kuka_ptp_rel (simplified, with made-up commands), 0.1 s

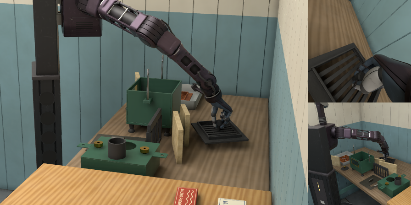R joints 70 57 -115 63 107 -18 -14, 515 -401 61, -12 -6 -99, 97 21 -13, 10, tips 13 27 104, 20 50 105, 4 48 105, -8 35 47, -18 35 43. Torso joints 710. Base. Camera -144 -1989 683, 24 92 -30, 97 -24 3

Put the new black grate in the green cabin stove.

PTP_REL {A1 3.88, A2 0.74, A3 -2.94, A4 3.83, A5 -5.71, A6 -0.51, A7 7.20}
GRIP(0.0)
